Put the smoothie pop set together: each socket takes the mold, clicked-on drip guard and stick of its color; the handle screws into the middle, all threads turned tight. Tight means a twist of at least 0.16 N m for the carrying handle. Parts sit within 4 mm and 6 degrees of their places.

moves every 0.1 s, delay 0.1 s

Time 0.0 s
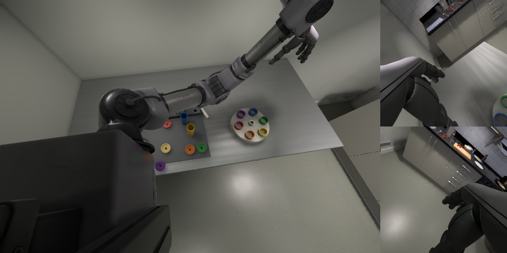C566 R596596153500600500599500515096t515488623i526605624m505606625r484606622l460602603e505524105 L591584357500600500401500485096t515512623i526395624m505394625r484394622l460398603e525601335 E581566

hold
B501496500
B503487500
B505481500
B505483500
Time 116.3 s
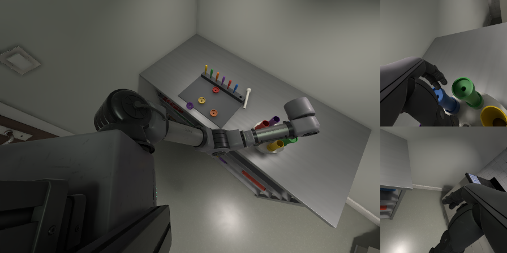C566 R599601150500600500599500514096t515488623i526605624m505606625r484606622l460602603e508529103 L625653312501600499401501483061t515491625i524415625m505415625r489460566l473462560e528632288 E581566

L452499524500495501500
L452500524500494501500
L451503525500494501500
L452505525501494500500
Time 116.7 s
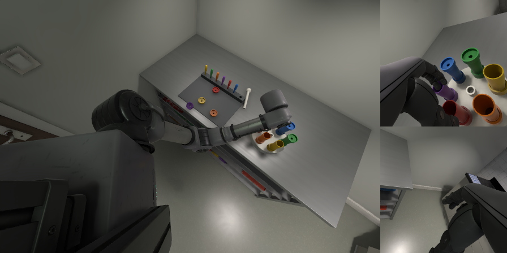C566 R599601150500600500599500514096t515488623i526605624m505606625r484606622l460602603e508529103 L604653322501600499403501475061t515491625i524415625m505415625r489460566l473462560e513643295 E581566

L452506525501494500500
L452509524500494501500
L453511525500493501500
L454513524500494501500
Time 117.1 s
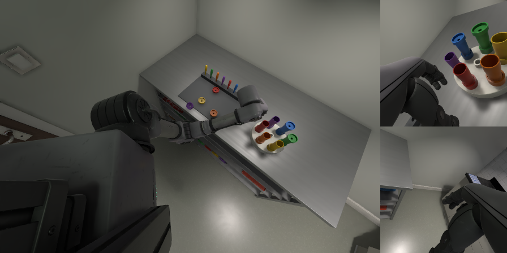C566 R599601150500600500599500514096t515488623i526605624m505606625r484606622l460602603e508529102 L584657333501600500406501466061t515491625i524415625m505415625r489460566l473462560e492650307 E581566

L453515524500494500500
L454516524500494500500
L454518523500494500500
L455519523500495500500
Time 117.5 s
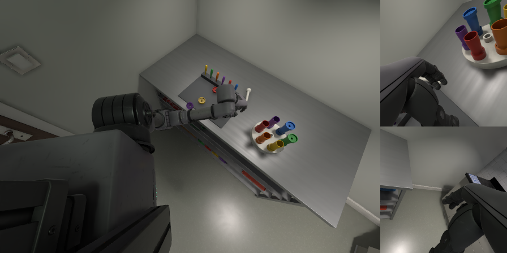C566 R600601150500600500599500514096t515488623i526605624m505606625r484606622l460602603e508529102 L563664343501600501409502458061t515491625i524415625m505415625r489460566l473462560e464645327 E581566

L457520522500495500500
L459523520500495500500
L465525517499496500500
L479523510
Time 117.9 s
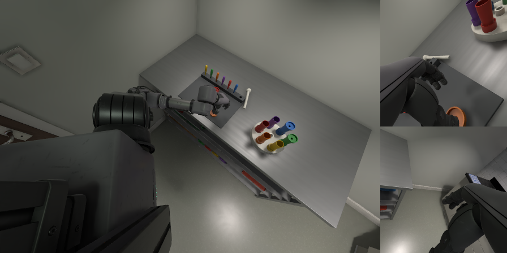C566 R599601150500600500599500514096t515488623i526605624m505606625r484606622l460602603e508529102 L546673352501600500412501452061t515491625i524415625m505415625r489460566l473462560e441626345 E581566

L491519505500499500500
L497512501
hold
hold
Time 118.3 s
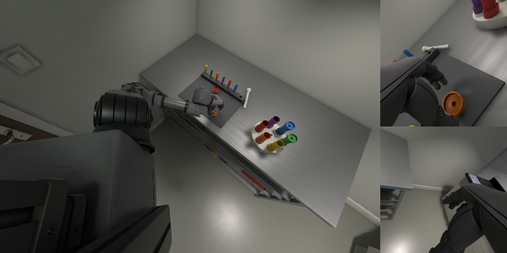C566 R599601150500600500599500514096t515488623i526605624m505606625r484606622l460602603e508529103 L544678353501600500413501451061t515491625i524415625m505415625r489460566l473462560e439626344 E581566

hold
L501504500
L501509500500499501500
L501513500
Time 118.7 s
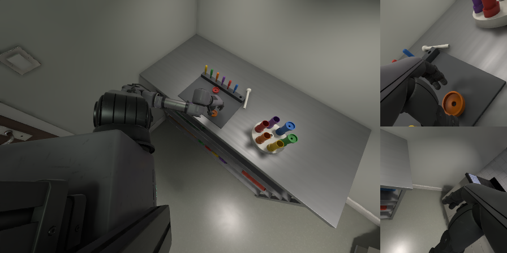C566 R599601150500600500599500514096t515488623i526605624m505606625r484606622l460602603e508529102 L544680353501600500413501450061t515491625i524415625m505415625r489460566l473462560e439629341 E581566

L501514500t500499500i500502500m500502500
L500512500500500501500t500496500i499506500m500505500
L500508499m500505500
L500504500i499505500m500505500
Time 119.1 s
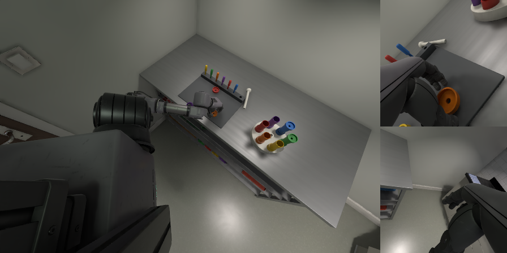C566 R599601150500600500599500514096t515488623i526605624m505606625r484606622l460602603e508529103 L544685353500600500413500450054t515489625i524420625m505419625r489460566l473462560e441634336 E581566

Lt500496500i500505500m500505500
Li500505500m500505500
Lt500496500i500505500m500505500
Lt500496500i500505500m500505500
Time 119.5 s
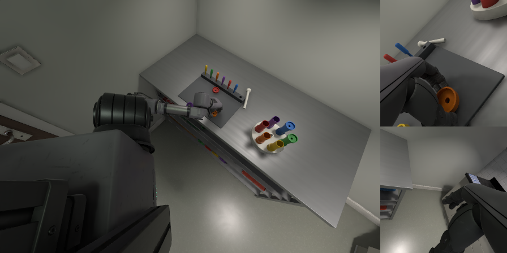C566 R599601150500600500599500514096t515488623i526605624m505606625r484606622l460602603e508529103 L544686353500600500413500450045t515485625i523425625m505425625r489460566l473462560e440634336 E581566

Lt500495500i500504500m500505500
Lt500498500i500501500m500501500
Lt501493499i500501500m500502499r500500499l500500499
Lt501488498i500503499m500504498r500500497l500500497
Lt501487498i500505499m500505498
